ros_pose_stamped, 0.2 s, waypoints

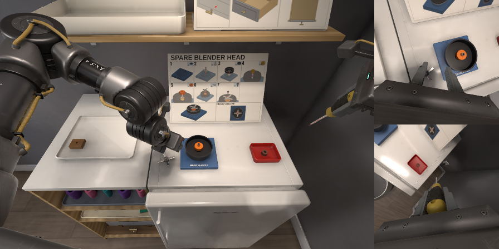R 526 -284 312, 42 -3 -91, 86 -31 41, 33. L 484 142 97, 47 -13 -88, -27 -96 0, 44. Base. Head 12 46. Camera 129 18 588, 67 14 -73, 21 -98 0
right_pose: {position: {x: 0.5261, y: -0.2842, z: 0.3117}, orientation: {x: 0.792, y: 0.572, z: 0.166, w: 0.136}}
right_gripper: {position: 0.0329}
left_pose: {position: {x: 0.4841, y: 0.1418, z: 0.0973}, orientation: {x: 0.959, y: -0.132, z: 0.247, w: 0.036}}
left_gripper: {position: 0.0436}
base: {forward: 0.0000, left: 0.0000, turn_left: 0.000}
head: {pan: 0.208, tilt: 0.811}

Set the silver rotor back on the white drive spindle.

right_pose: {position: {x: 0.5261, y: -0.2849, z: 0.3115}, orientation: {x: 0.792, y: 0.571, z: 0.167, w: 0.136}}
right_gripper: {position: 0.0000}
left_pose: {position: {x: 0.4743, y: 0.1640, z: 0.0802}, orientation: {x: 0.962, y: -0.111, z: 0.248, w: 0.030}}
base: {forward: 0.0001, left: 0.0000, turn_left: 0.000}
head: {pan: 0.206, tilt: 0.811}
